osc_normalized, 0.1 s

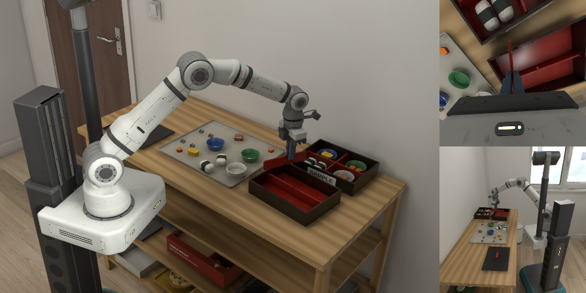R 534 437 124, 0 -1 -100, 75 -67 0, 4. Base. Camera 912 -1049 1073, -34 78 -52, 92 40 0

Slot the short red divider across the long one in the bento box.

[0.070, -0.081, -0.028, 0.002, 0.005, 0.112, 1.00, 0.000, 0.000, 0.000]
